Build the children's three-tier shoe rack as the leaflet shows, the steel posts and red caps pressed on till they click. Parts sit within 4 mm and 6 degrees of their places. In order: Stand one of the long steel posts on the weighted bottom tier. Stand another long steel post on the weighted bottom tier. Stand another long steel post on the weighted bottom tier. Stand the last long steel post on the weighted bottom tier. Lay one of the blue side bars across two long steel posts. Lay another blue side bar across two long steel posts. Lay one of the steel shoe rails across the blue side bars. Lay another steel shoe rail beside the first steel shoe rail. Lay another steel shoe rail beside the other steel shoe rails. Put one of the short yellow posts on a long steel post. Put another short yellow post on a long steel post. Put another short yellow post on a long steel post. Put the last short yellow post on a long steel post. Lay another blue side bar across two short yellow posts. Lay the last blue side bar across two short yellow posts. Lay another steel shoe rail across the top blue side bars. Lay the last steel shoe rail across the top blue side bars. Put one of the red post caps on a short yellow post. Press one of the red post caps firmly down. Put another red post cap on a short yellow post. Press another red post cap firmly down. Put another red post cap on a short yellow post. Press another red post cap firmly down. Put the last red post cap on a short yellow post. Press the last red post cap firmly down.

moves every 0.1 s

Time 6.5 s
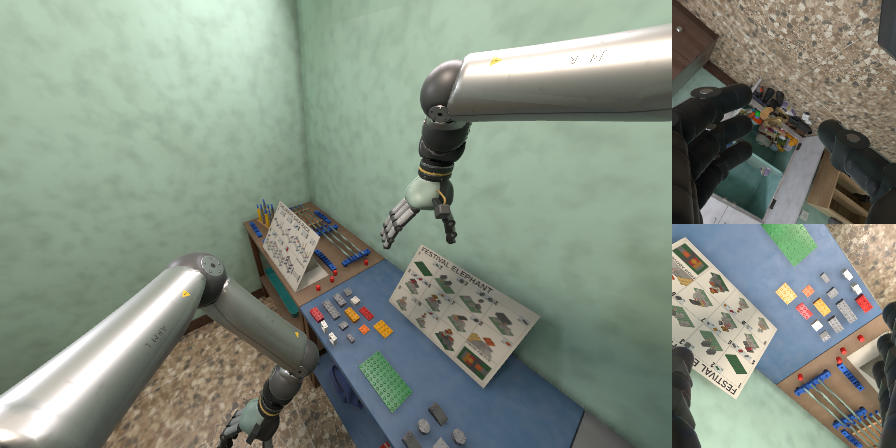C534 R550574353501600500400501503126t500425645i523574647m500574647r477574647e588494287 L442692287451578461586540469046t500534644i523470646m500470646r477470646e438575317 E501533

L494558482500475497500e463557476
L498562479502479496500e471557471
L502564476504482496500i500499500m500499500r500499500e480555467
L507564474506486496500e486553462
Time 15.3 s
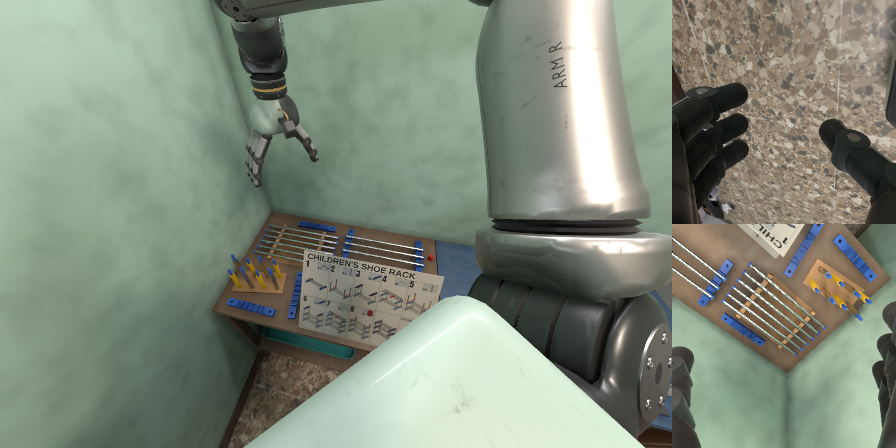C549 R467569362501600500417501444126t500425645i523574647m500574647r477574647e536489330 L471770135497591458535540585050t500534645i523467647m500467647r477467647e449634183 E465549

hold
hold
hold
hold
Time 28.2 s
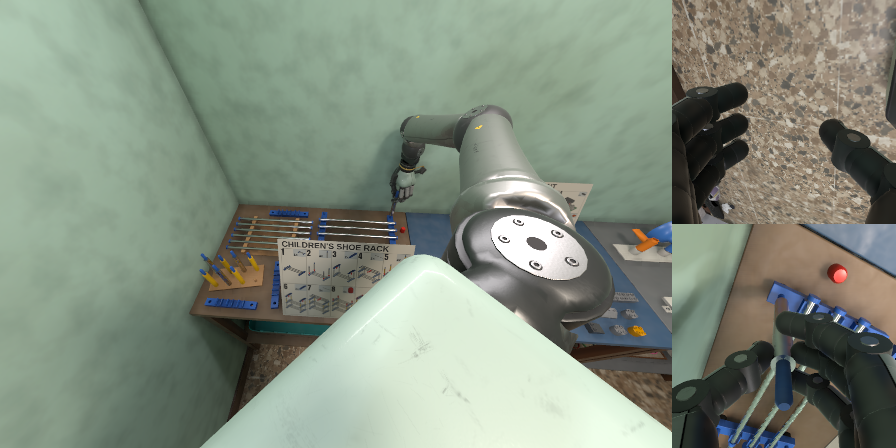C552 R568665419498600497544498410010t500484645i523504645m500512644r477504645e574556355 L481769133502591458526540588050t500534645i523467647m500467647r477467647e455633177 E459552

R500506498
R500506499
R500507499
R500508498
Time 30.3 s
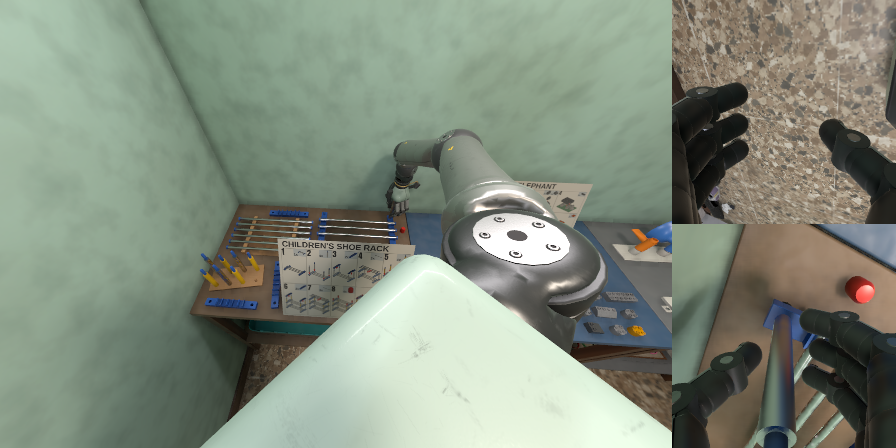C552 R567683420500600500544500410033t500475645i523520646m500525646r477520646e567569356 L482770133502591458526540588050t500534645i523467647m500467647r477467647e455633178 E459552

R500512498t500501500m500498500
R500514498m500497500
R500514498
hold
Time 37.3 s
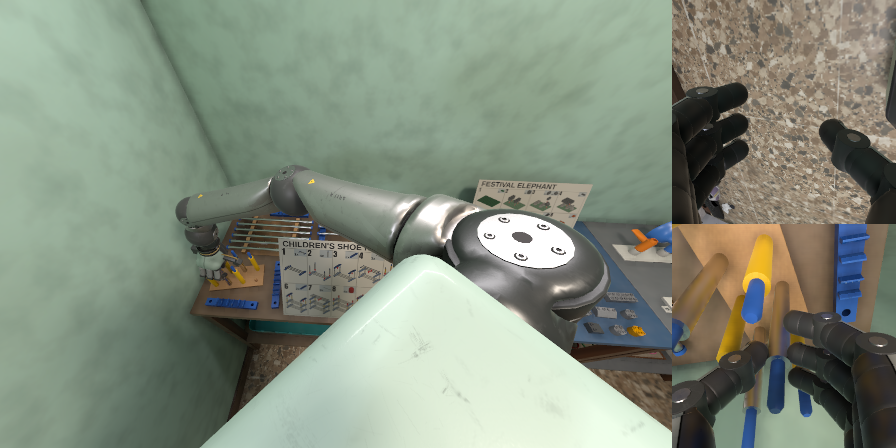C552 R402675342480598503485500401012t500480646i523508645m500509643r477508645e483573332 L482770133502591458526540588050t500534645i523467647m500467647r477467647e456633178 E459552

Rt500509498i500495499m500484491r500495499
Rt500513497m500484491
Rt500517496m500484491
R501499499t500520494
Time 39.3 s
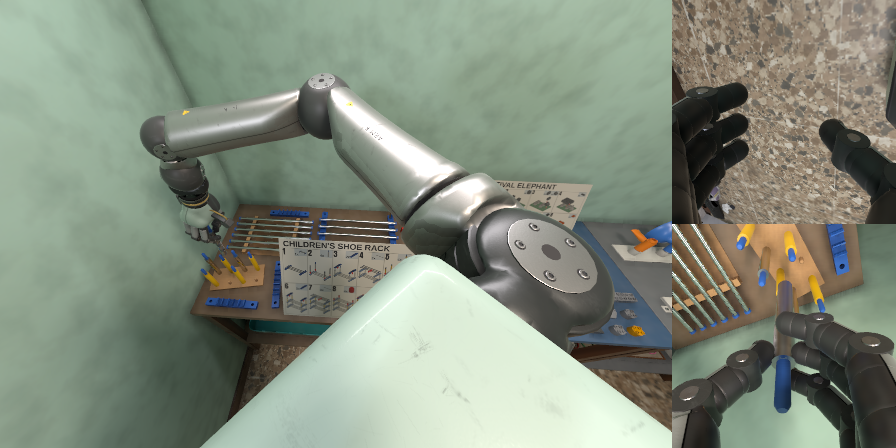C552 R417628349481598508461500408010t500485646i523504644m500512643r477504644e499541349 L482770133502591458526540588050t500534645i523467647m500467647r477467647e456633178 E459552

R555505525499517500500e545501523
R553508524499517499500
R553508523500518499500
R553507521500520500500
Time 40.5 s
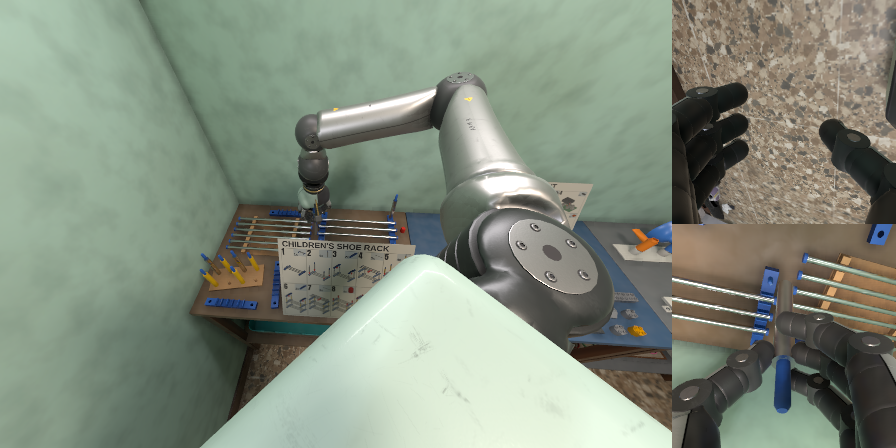C552 R488638375495598519403499477010t500485646i523504644m500512643r477504644e559545360 L482769133502591458526540588050t500534645i523467647m500467647r477467647e455633177 E459552

R556507510500521499500e544505489
R558508508500521500500e544505487
R557508506500521500500
R556506506500520500500
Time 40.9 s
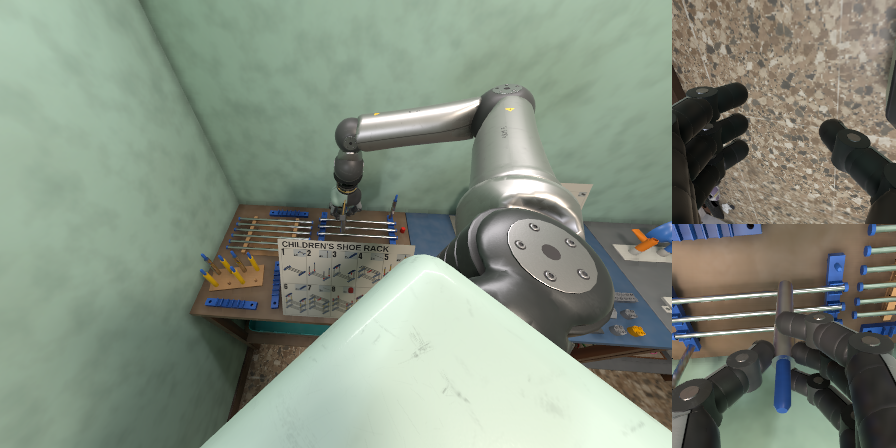C552 R514642378501598520400499510010t500485646i523504644m500512643r477504644e578547354 L482770133502591458526540588050t500534645i523467647m500467647r477467647e455633177 E459552

R557507504500519499500
R557507503500518499500
R557507502500517500500
R557507501501516500500
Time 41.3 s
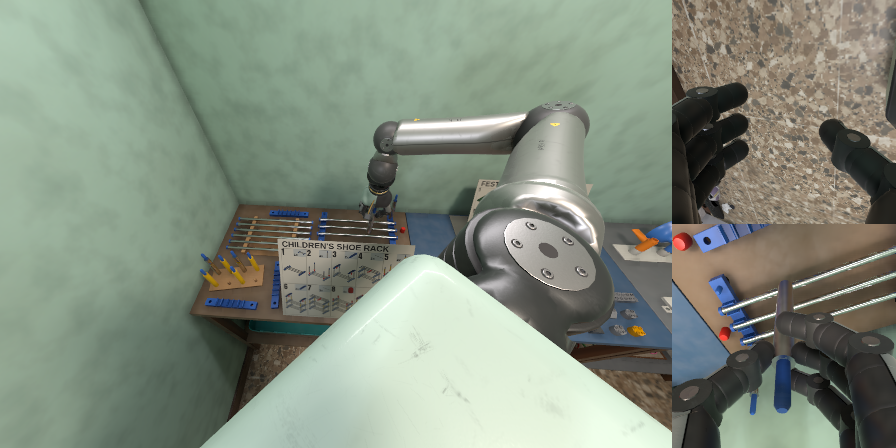C552 R539646380506598519407499536010t500485646i523504644m500512643r477504644e596550344 L482770133502591458526540588050t500534645i523467647m500467647r477467647e455633177 E459552

R557507500501514499500
R553510500500512499500
R547516500500511500500
R534523500501508500500
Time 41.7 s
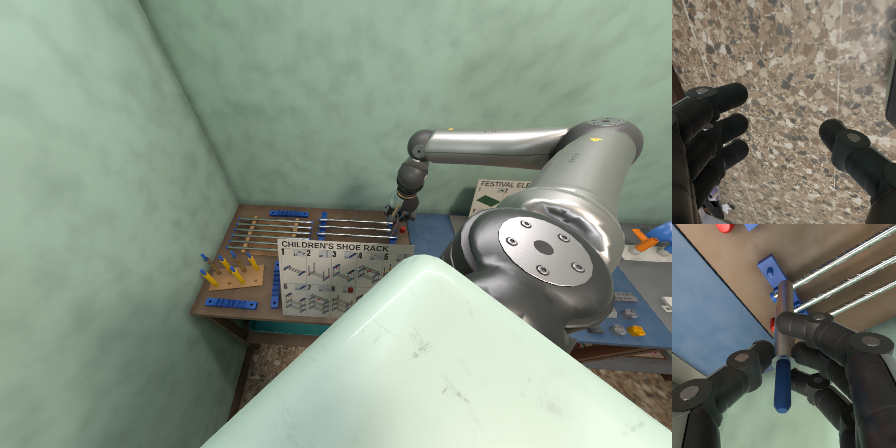C552 R561653380510598517415499552010t500485646i523504644m500512643r477504644e608551332 L481770133502591458526540588050t500534645i523467647m500467647r477467647e455633178 E459552

R521526500501505500500
R509523500500503500500
R501517499
R499508499
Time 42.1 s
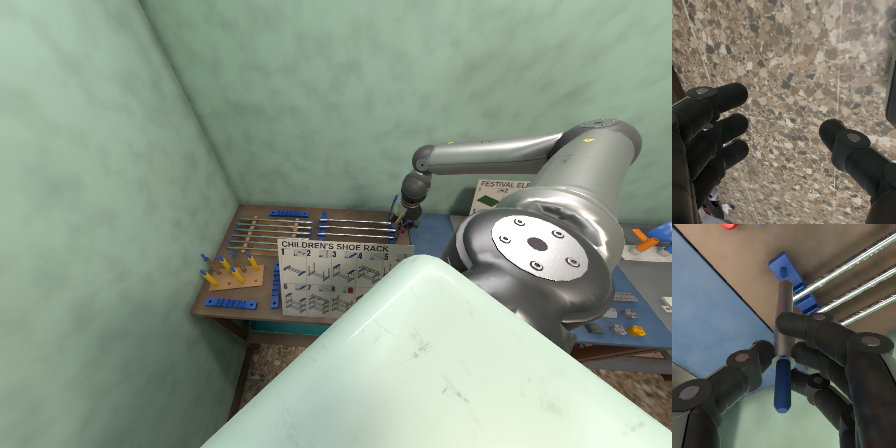C552 R565662380510598517417499555010t500485646i523504644m500512643r477504644e608551332 L481770133502591458526540588050t500534645i523467647m500467647r477467647e455633177 E459552

hold
hold
hold
hold
R499499499
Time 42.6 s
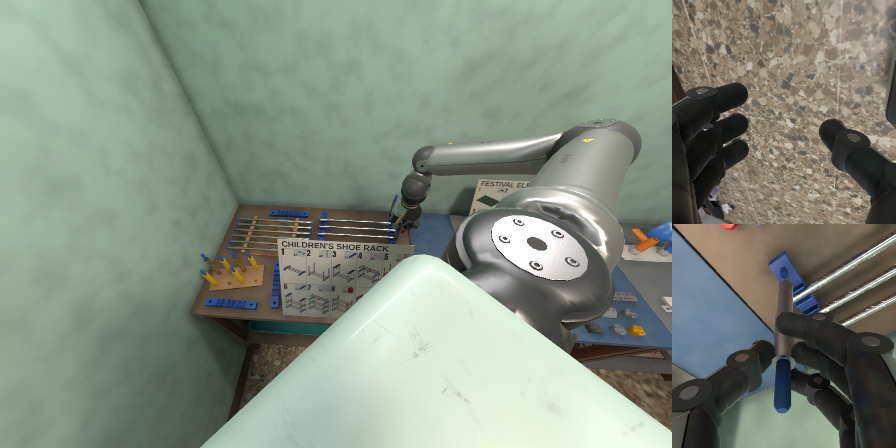C552 R565662380510598517417499555010t500485646i523504644m500512643r477504644e608551332 L481770133502591458526540588050t500534645i523467647m500467647r477467647e455633178 E459552

R498499499
R497499498
hold
hold
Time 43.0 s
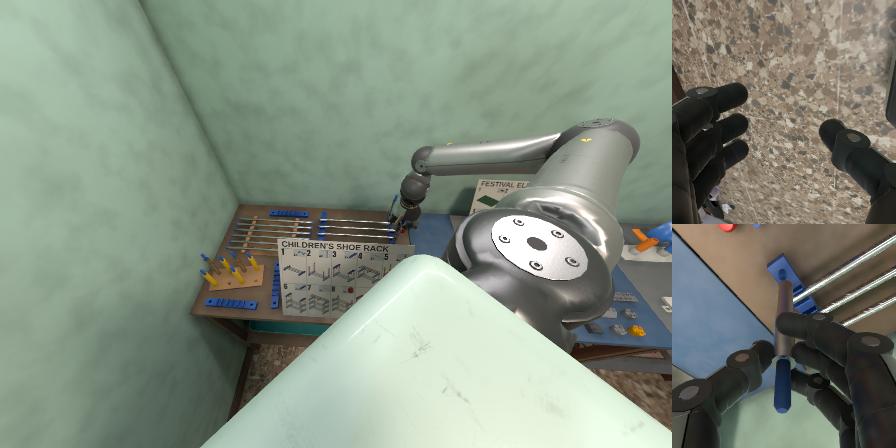C552 R565662380510598517417499555010t500485646i523504644m500512643r477504644e608551332 L481770133502591458526540588050t500534645i523467647m500467647r477467647e455633178 E459552

hold
R498502498500500498500
R496505497500500497500
R495506497500500497500
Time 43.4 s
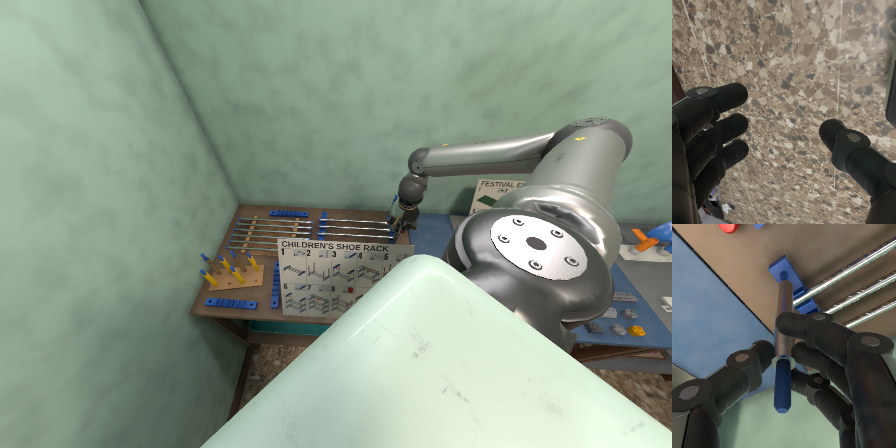C552 R564663380513598517417501555010t500485646i523504644m500512643r477504644e606552334 L481770133502591458526540588050t500534645i523467647m500467647r477467647e455633178 E459552

R496506498500500497500
R498506499
R500506499
R500506498
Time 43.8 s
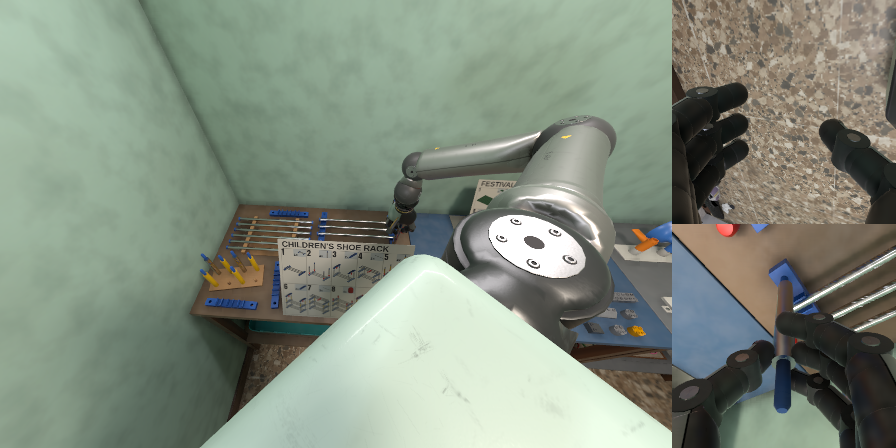C552 R563666379515597517417503555010t500485646i523504644m500512643r477504644e604553337 L481770133502591458526540588050t500534645i523467647m500467647r477467647e455633177 E459552

R499507498
R499508499
R500508499
hold
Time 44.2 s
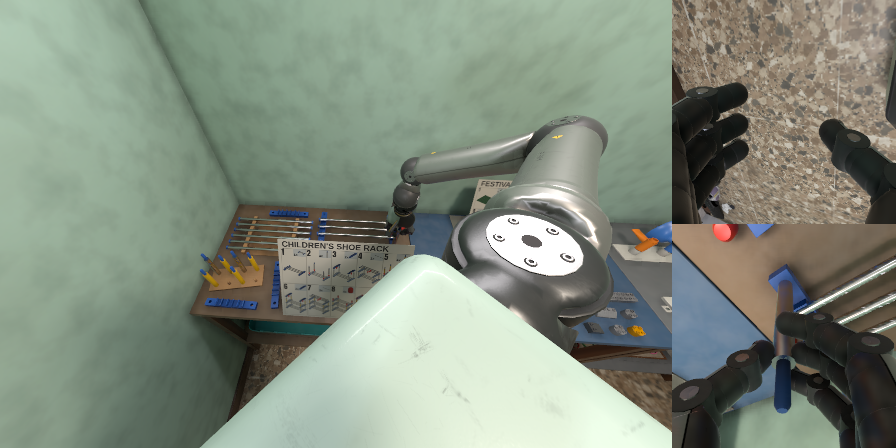C552 R563670379515597517417504555010t500485646i523504644m500512643r477504644e602553338 L481770133502591458526540588050t500534645i523467647m500467647r477467647e455633178 E459552

R500501499
Rt500498498
R500501499t500497497
Rt500498498m500485493
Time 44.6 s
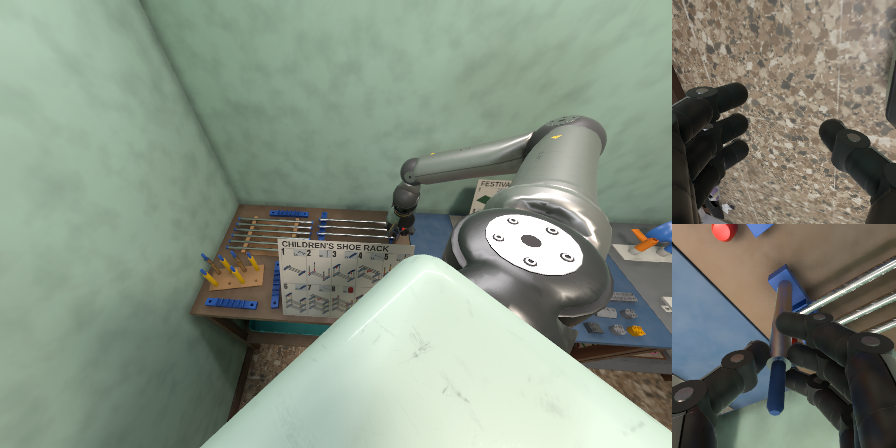C552 R563671379515597517417503555011t500479646i523504644m500508641r477504644e602553339 L481770133502591458526540588050t500534645i523467647m500467647r477467647e455633178 E459552

Rt500505499m500499500
R500501499499500500500t500507501m500506503
R502505500497500503500i500501500m500506502r500501500
R503512502494500506500t500504500i500502500m500505501r500502500
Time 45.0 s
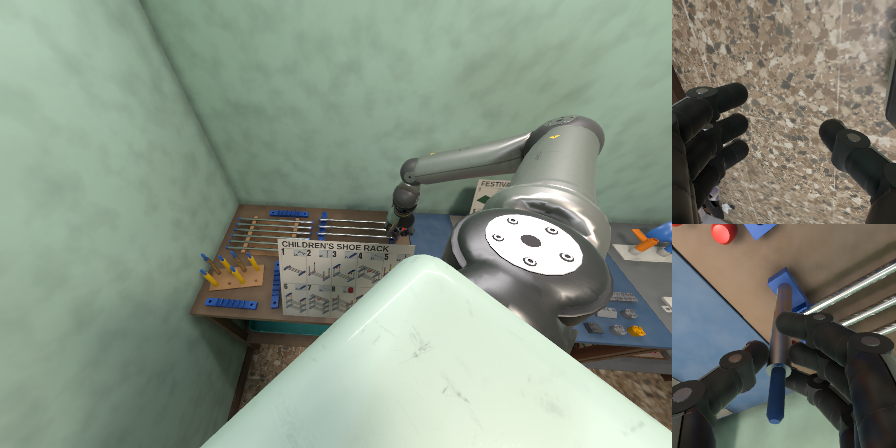C552 R564672380514598515417503555013t500481646i523504644m500511643r477504644e602553339 L481770133502591458526540588050t500534645i523467647m500467647r477467647e455633178 E459552

R503520503490500509500t500501500
R502524502489500511500t500497499i500504500m500504500r500504500
R501519501493500508500t500493499i500510501m500510501r500510501
R500512500497500503500t500492499i500514502m500515503r500514502
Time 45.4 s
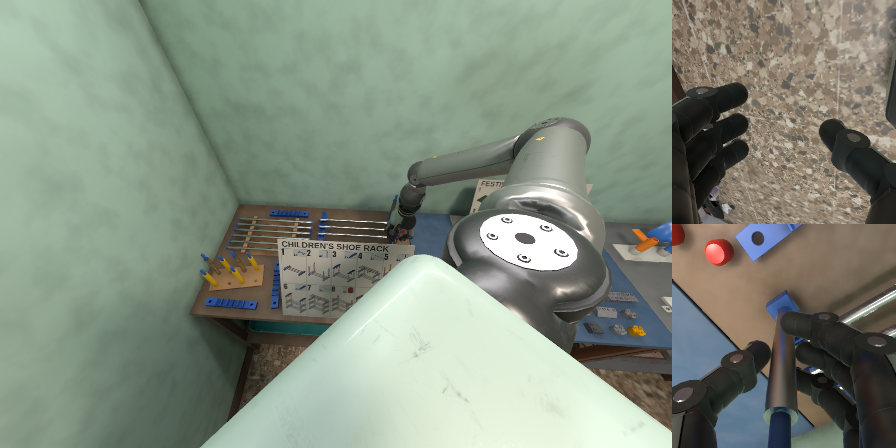C552 R564681380501600501417500555019t500480645i523509644m500517644r477509644e598555341 L481770133502591458526540588050t500534645i523467647m500467647r477467647e455633177 E459552

R499508499499500501500t500495500i500512502m500512503r500512502
R499506498t500498500i500508502m500505502r500508502
R500505498i500504501r500504501
R501507499m500498500
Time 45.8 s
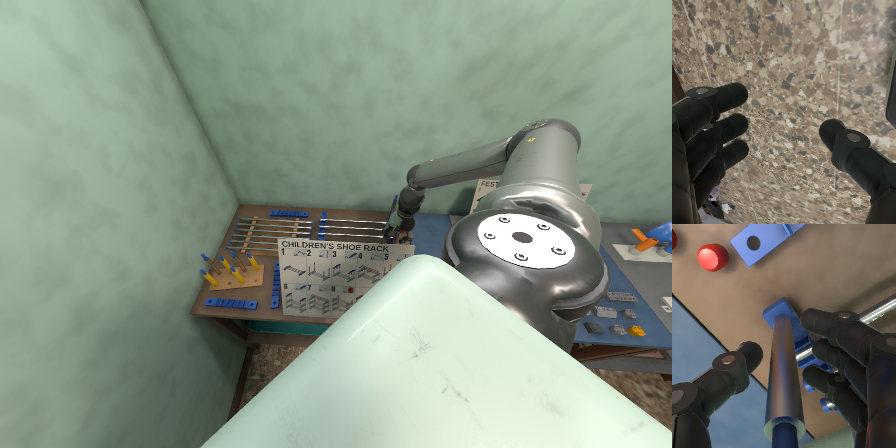C552 R564684381500600500417500555034t500476645i523520647m500527646r477520647e597557343 L481770133502591458526540588050t500534645i523467647m500467647r477467647e455633178 E459552

R501511499m500497500
R501513498i500501500m500497500r500501500
R501513498m500497500
Rm500497500
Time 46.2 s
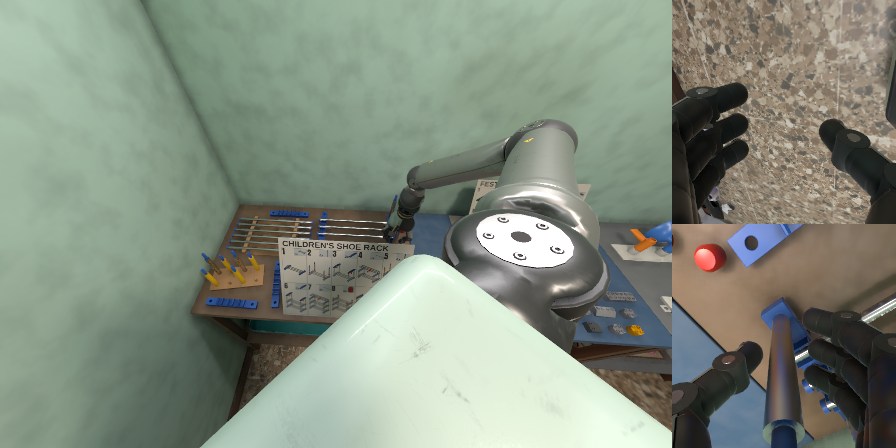C552 R564685382499600501417499556031t500476645i523522647m500524646r477522647e597557344 L482770134502591459526540588050t500534645i523467647m500467647r477467647e456633179 E459552

hold
hold
R501505498
R502496498
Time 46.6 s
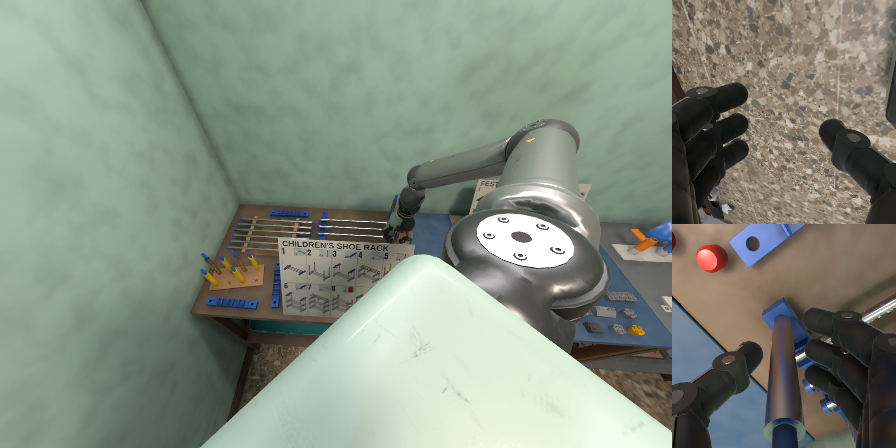C552 R564684381499600500417499555029t500476645i523522647m500522646r477522647e597557343 L482770133502591458526540588050t500534645i523467647m500467647r477467647e456633178 E459552

R501485499
R500473499
R499466498
R499464497
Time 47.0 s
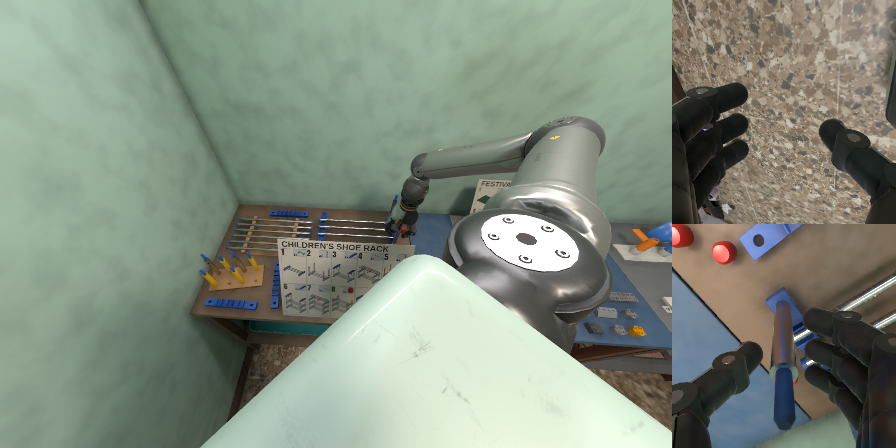C552 R564673380500600500417500555029t500476645i523522647m500522646r477522647e602554338 L481770133502591458526540588050t500534645i523467647m500467647r477467647e455633177 E459552

R499458499
R496454498500501500500
R480463493500504500500
R463477489499506500500
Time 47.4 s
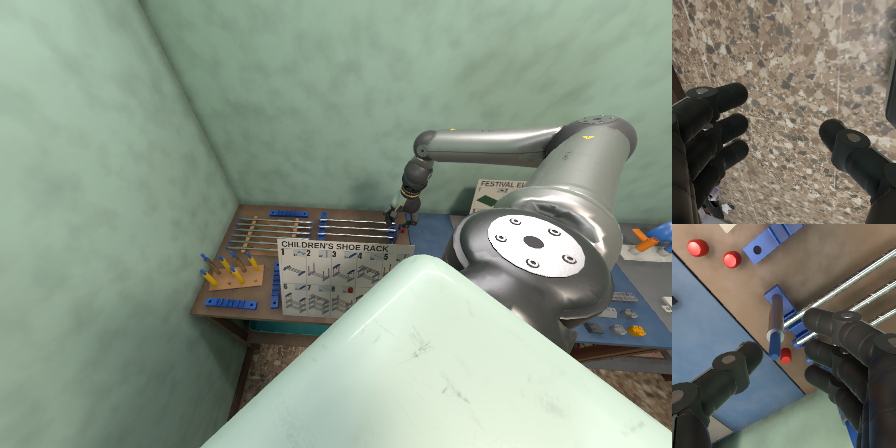C552 R558656379499600501419499559029t500476645i523522647m500522646r477522647e606551333 L481770133502591458525540588050t500534645i523467647m500467647r477467647e455633178 E459552

R457490488499506499500
R461499489499505499500
R471502491500504500500
R482501494
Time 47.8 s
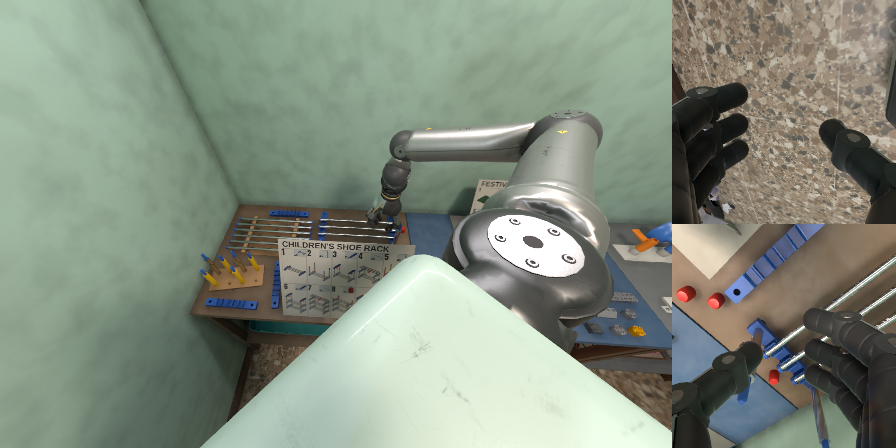C552 R544655375500600500423500564029t500476645i523522647m500522646r477522647e600552340 L482770133502591458526540588050t500534645i523467647m500467647r477467647e456633177 E459552

R492500496500501500500
hold
hold
hold
B501501500
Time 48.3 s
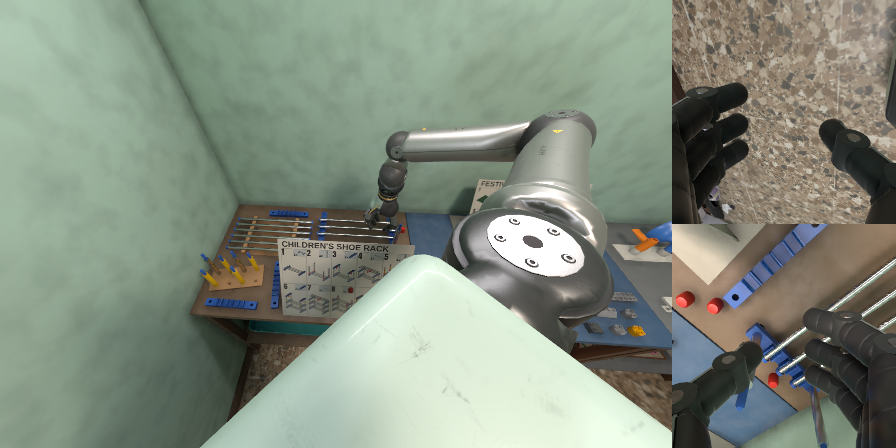C552 R542656374500600500423500564029t500476645i523522647m500522646r477522647e599552341 L481770133502591458526540588050t500534645i523467647m500467647r477467647e455633178 E459552

B506506502
R499499499 B515514506
R496499499500500500500 B525523510
B534531514
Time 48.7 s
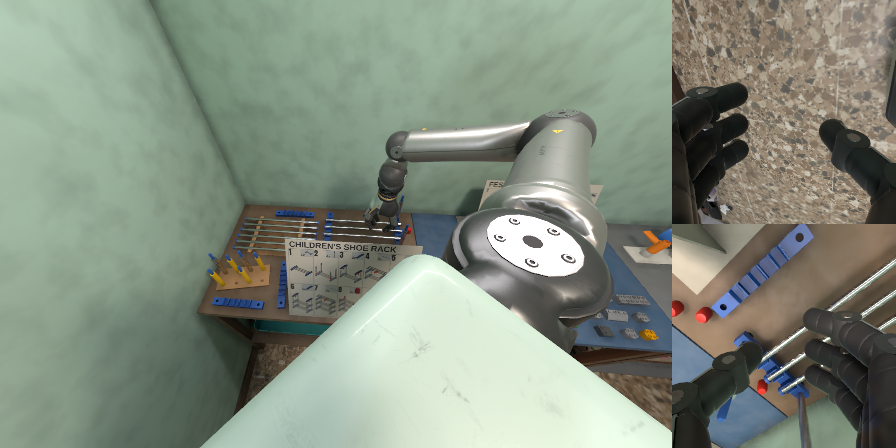C552 R541656374499600500423499564029t500476645i523522647m500522646r477522647e596552341 L479770133501591458525540588050t500534645i523467647m500467647r477467647e453633178 E459552

B540537517
B543541518
B543540517
B540537516
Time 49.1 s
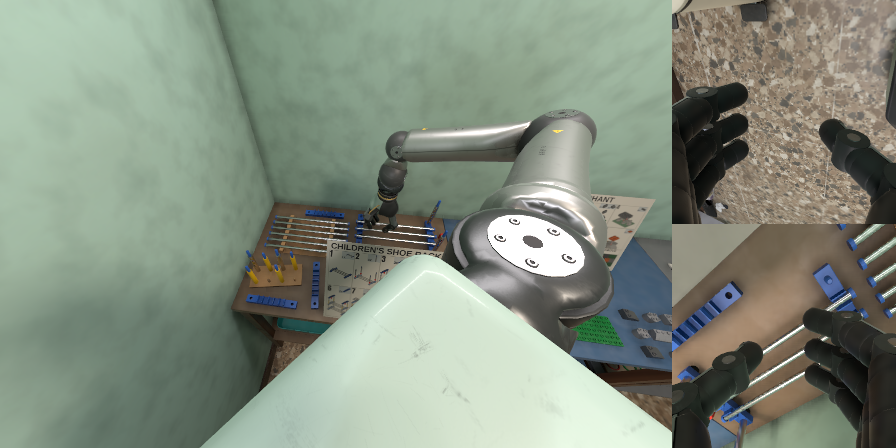C552 R542655374500600500423500564029t500476645i523522647m500522646r477522647e600552341 L482770133502591458526540588050t500534645i523467647m500467647r477467647e456633177 E459552

B533531514
B526524511
B517515507
hold
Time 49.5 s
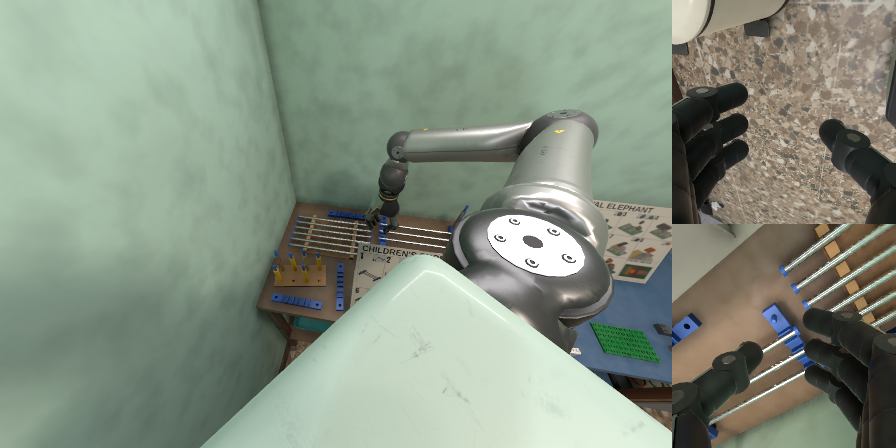C552 R543655374500600500423500564029t500476645i523522647m500522646r477522647e600552341 L483770133502591458526540588050t500534645i523467647m500467647r477467647e456633177 E459552

hold
hold
hold
hold
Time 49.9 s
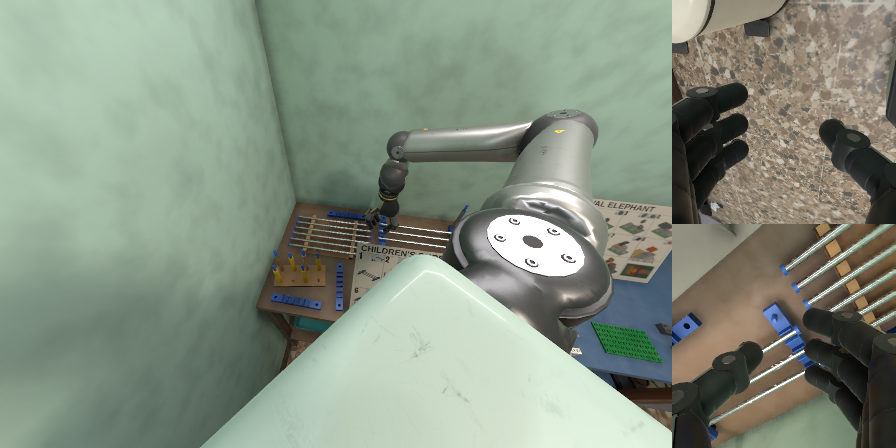C552 R542656374500600500423500564029t500476645i523522647m500522646r477522647e598552341 L481770133502591458525540588050t500534645i523467647m500467647r477467647e454633178 E459552

hold
hold
hold
hold
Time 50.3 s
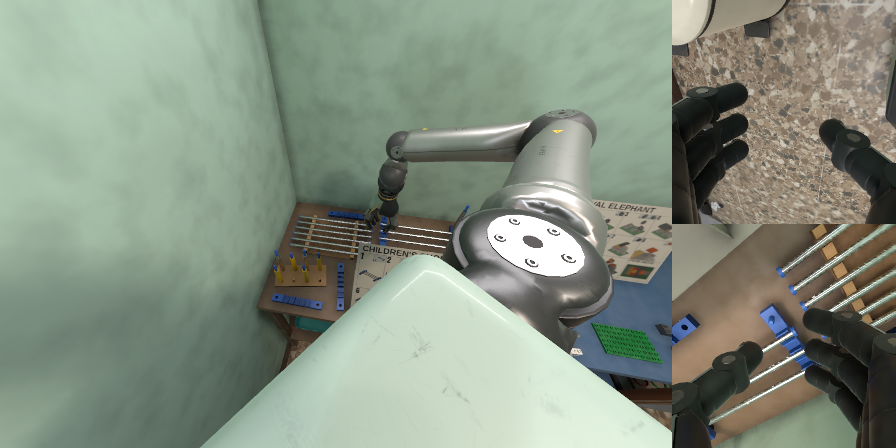C552 R542656374500600500423500564029t500476645i523522647m500522646r477522647e599552341 L482770133502591458526540588050t500534645i523467647m500467647r477467647e456633178 E459552

R491499496500501500500
R478500493500502500500
R461500489500504500500
R448501485500507500500
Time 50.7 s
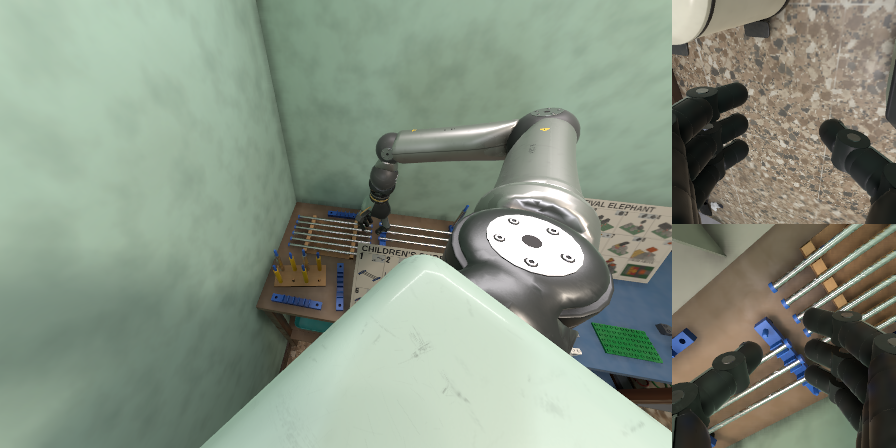C552 R533656372500600500426500567029t500476645i523522647m500522646r477522647e593553345 L481770133502591458526540588050t500534645i523467647m500467647r477467647e455633178 E459552

R442501484500509500500
R441501483500510500500
R440501482500510500500e449506522
R440502483500510500500e446505519
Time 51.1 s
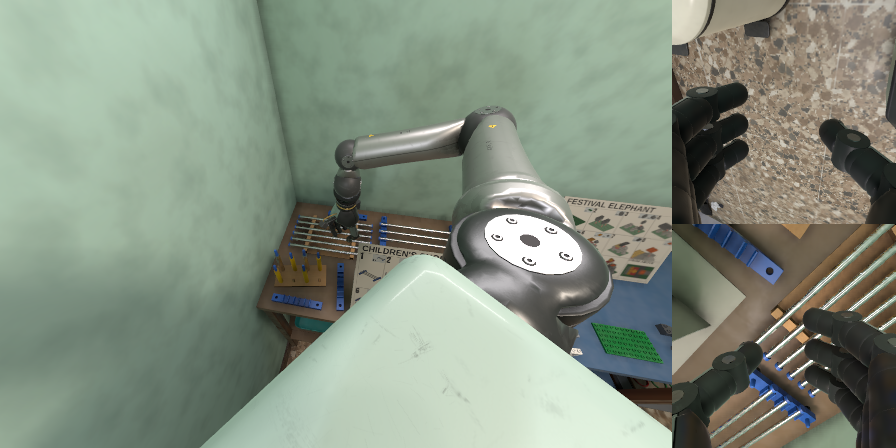C552 R507657365500600500436500577029t500476645i523522647m500522646r477522647e573557356 L482770133502591458526540588050t500534645i523467647m500467647r477467647e455633177 E459552

R442501484500510500500
R446502484499509501500
R454503485500507501500
R462503488500505500500
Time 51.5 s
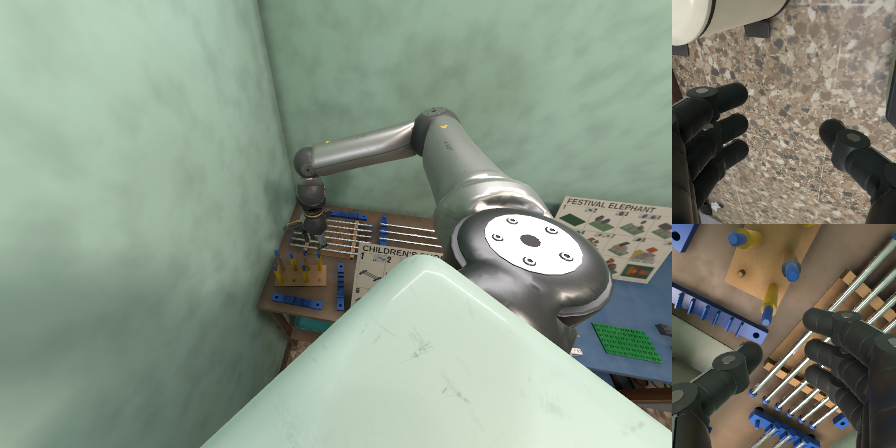C552 R484658359500600500447500585029t500476645i523522647m500522646r477522647e552560360 L482769133502591458526540588050t500534645i523467647m500467647r477467647e455633177 E459552

R472503491500503500500
R483504494
R492502497
hold
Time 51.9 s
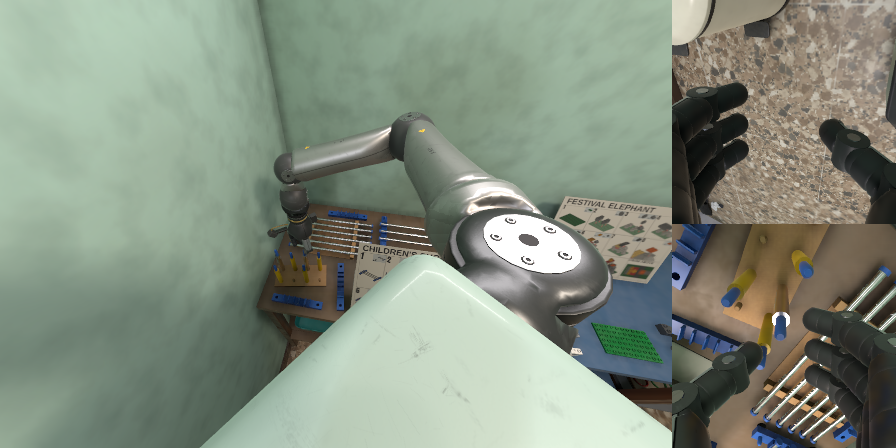C552 R475660357500600500449500586029t500476645i523522647m500522646r477522647e543562360 L482770133502591458526540588050t500534645i523467647m500467647r477467647e455633177 E459552

hold
hold
hold
hold
R502499499
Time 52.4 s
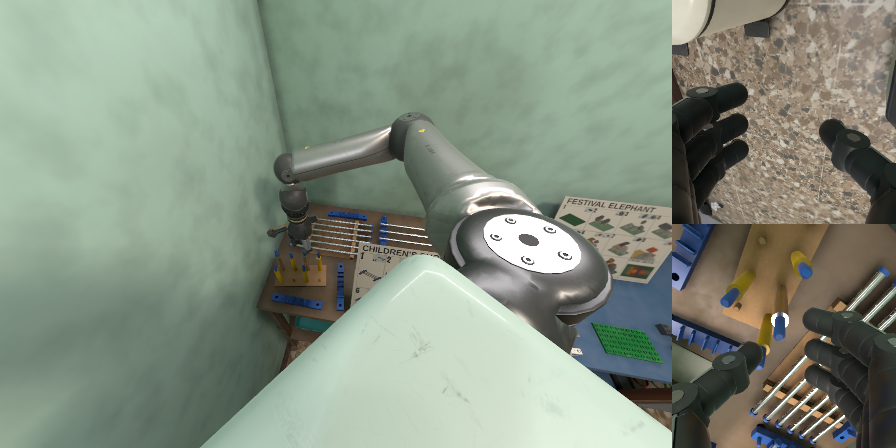C552 R475660357500600500449500586029t500476645i523522647m500522646r477522647e542562360 L482769133502591458526540588050t500534645i523467647m500467647r477467647e455633177 E459552

hold
hold
hold
R500506497
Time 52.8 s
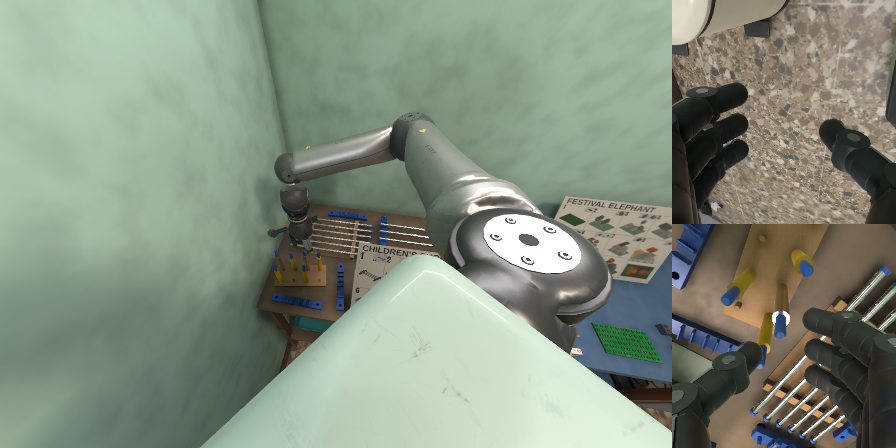C552 R475660357500600500449500586029t500476645i523522647m500522646r477522647e543562360 L482769133502591458526540588050t500534645i523467647m500467647r477467647e455633177 E459552

R500513496
R500520497e495508498
R500525498e494509498 Le502499501
R500523498
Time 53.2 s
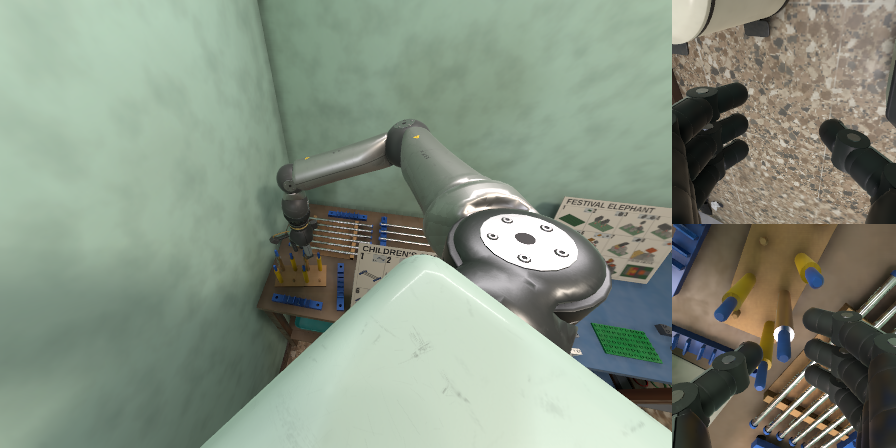C552 R475669356500600500449500586029t500476645i523522647m500522646r477522647e541566360 L482770133502591458526540588050t500534645i523467647m500467647r477467647e456633178 E459552

R500518499
R500512499 L500500499
R500508499
R501504499
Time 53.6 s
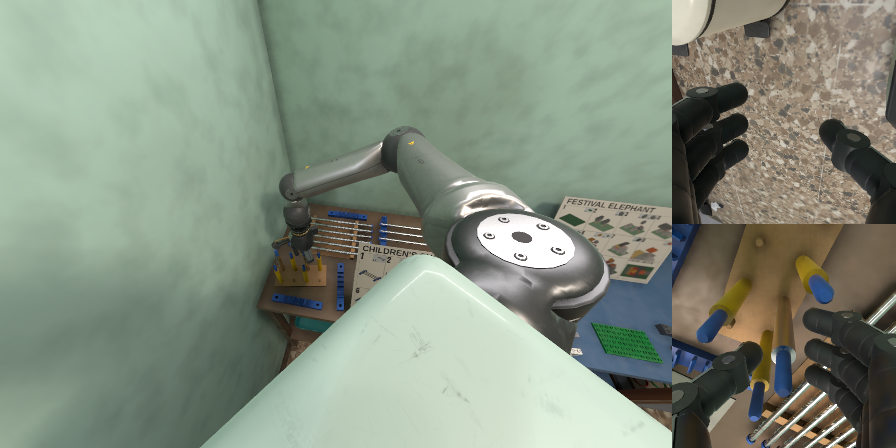C552 R475675356500600500449500586029t500476645i523522647m500522646r477522647e540569359 L482770133502591458526540588050t500534645i523467647m500467647r477467647e456633178 E459552

hold
hold
hold
Rt500508500i500488499m500488499r500488499
Rm500482494
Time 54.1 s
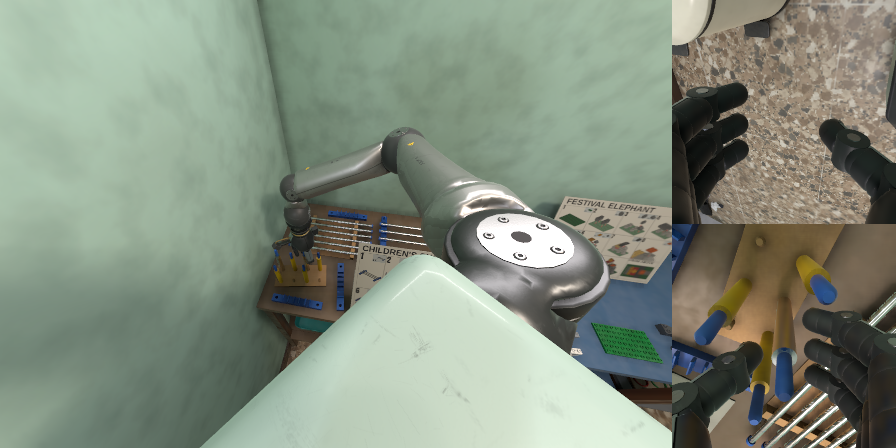C552 R475675356500600500449500586026t500477645i523520647m500520646r477520647e540569359 L482770133502591458526540588050t500534645i523467647m500467647r477467647e456633178 E459552

Ri500488498m500482493r500488498
Ri500490498m500483492r500490498
Rt500507498m500483491
Rt500510497
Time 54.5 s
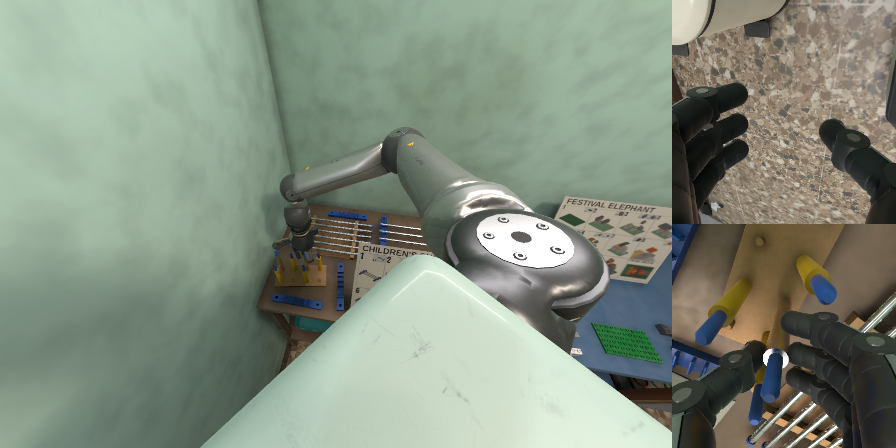C552 R475675356500600500449500586012t500479646i523506645m500509643r477506645e540569359 L482770133502591458526540588050t500534645i523467647m500467647r477467647e456633178 E459552

Rt500514495m500484491
Rt500518493
Rt500521492
Rt500523490
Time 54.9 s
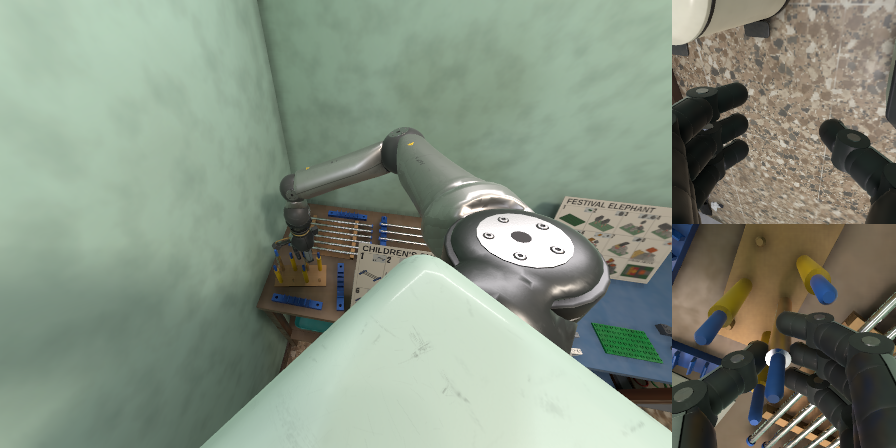C552 R475675356500600500449500586011t500482645i523504644m500511643r477504644e540569359 L482770133502591458526540588050t500534645i523467647m500467647r477467647e456633178 E459552

hold
hold
R500491499
R501483499
